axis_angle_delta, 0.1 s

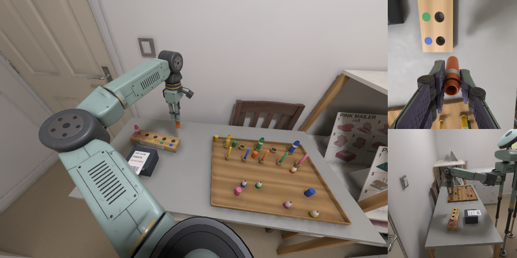R 739 161 200, 0 -1 -100, 99 -16 0, 20. Base. Camera 239 11 580, 73 10 -67, 13 -99 0

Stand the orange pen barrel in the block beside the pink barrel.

position: 0.0 5.5 0.0; rotation: 0.99 -0.08 0.14 0.3; gripper: 1.5
